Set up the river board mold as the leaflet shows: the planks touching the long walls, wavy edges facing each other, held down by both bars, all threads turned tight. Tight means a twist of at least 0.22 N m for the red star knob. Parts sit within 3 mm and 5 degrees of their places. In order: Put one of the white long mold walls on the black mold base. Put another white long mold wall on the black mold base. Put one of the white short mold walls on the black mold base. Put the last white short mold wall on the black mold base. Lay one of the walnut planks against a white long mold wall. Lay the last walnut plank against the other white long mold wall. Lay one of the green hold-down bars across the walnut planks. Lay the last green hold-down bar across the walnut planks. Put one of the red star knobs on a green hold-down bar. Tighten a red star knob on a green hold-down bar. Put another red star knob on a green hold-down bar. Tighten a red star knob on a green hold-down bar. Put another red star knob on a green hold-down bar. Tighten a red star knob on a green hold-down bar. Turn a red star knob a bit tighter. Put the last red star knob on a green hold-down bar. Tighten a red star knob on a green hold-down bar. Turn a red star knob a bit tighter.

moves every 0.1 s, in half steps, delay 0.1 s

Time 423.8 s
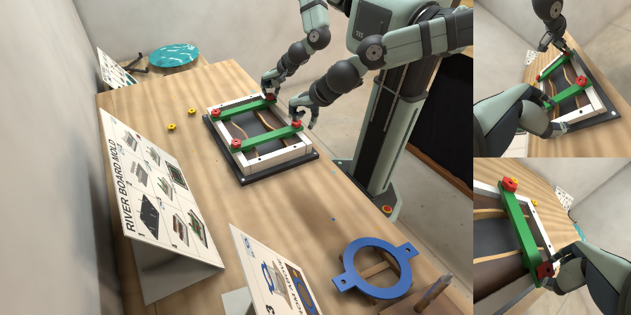C544 R519647486498600501423498564014t508521604i515557605m506538553r492536547e548552509 L536628417500600500570500428024t513486605i512435606m505463562r492466555e618557393

R500500500499474498500i499500500
R501500502500482500500t499499500i500500499
R501500502500490500500i501500500
R502500503500494500500t500498500i501503500
R502498503t502493500i500507500m500499503r500499502
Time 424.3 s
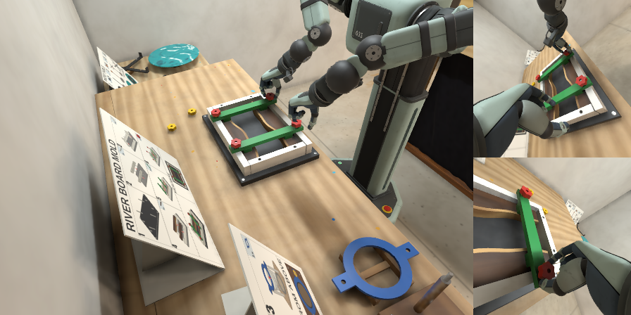C544 R519648486498600501414498551017t507519604i514560605m506538553r492536547e548550511 L536629417500600500570500428024t513486605i512435606m505463562r492466555e618557393

Rt504493500i499507500m500499506r500499504
Rt504496500i498504500m500498506r500499504
R502496503i499501500m499499506r500499505
R502480503t502497500i499504500r500499505
R502462503t502493500i500507500m500501503
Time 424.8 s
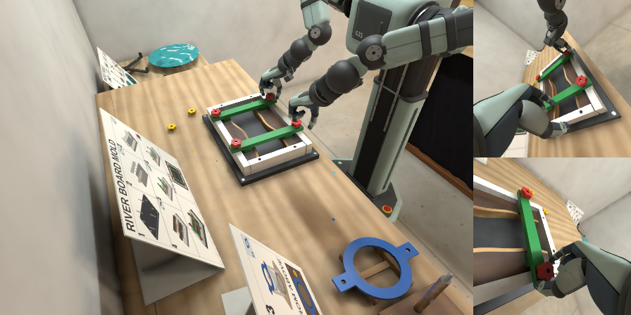C544 R519646486498600501414498551026t511512604i513566605m505536561r492534553e549549512 L536629417500600500570500428024t513486605i512435606m505463562r492466555e618557393

R508442505t501490500i500510500
R516430511t501489500i500511500
R531426517t500491500i500508500e542442528
R545430522e551440531
R555438526
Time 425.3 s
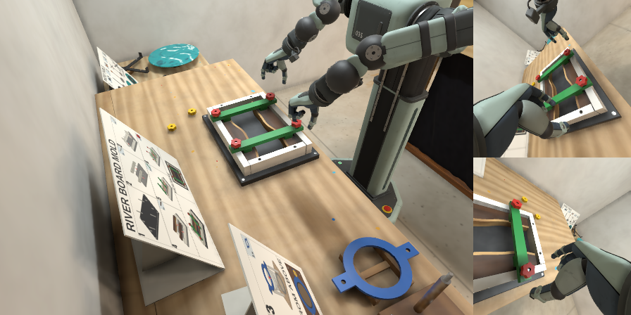C544 R525629489498600500414498551047t512499604i513580605m506537562r492534555e557536519 L536628417500600500570500428024t513486605i512435606m505463562r492466555e618557393

R554450524
R543466521
R528476516
R515486510
hold
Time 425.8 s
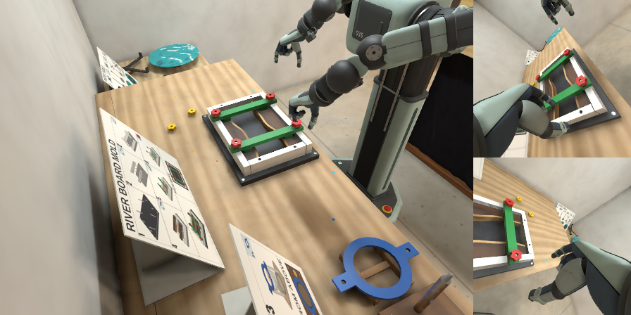C544 R535620493498600500414498551048t512498604i513580605m506537562r492534555e563529525 L536628417500600500570500428024t513486605i512435606m505463562r492466555e618557393

hold
hold
hold
R502500503
hold
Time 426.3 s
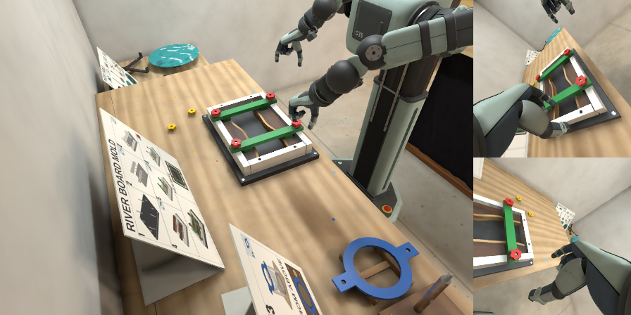C544 R535620493498600501414498552048t512498604i513580605m506537562r492534555e563529525 L536628417500600500570500428024t513486605i512435606m505463562r492466555e618557393

hold
hold
hold
